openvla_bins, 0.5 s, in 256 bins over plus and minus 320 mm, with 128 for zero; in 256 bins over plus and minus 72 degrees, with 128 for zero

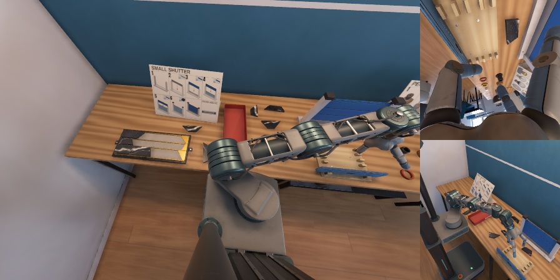R 728 20 633, 54 31 78, 73 -63 -26, 52, tips 0 -36 157, 124 0 138, 0 35 157, -124 0 138. Base. Head 6 63. Camera 1533, 0 -45 -89

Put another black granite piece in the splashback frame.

113 127 129 119 117 113 108 128 125 128 128 128 128 128 131 128 128 128 128 128 128 128 128 128
